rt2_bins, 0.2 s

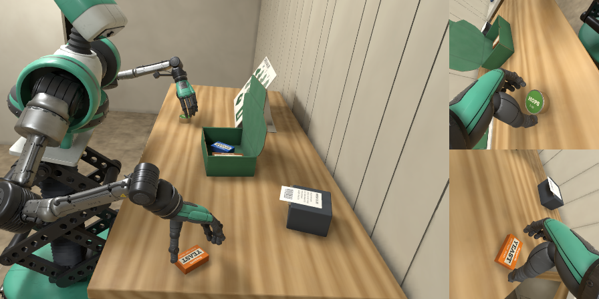R 414 -509 49, 13 -18 -98, 82 57 1, 91, tips 15 -6 124, 21 100 126, 4 100 125, -12 100 122, -27 99 105. L 427 371 51, 21 4 -98, -18 98 0, 69, tips 15 -7 125, 20 -90 126, 4 -93 125, -12 -94 122, -28 -95 107. Base. Camera 357 -1090 589, 16 88 -44, 99 -14 9

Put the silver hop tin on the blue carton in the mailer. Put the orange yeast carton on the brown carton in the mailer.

0 128 129 112 128 128 128 14 128 128 128 128 128 128 128 128 128 128 128 128 128 128 128 128 128 112 128 128 128 85 128 132 128 128 127 128 128 128 128 128 128 128 128 128 128 128 128 128
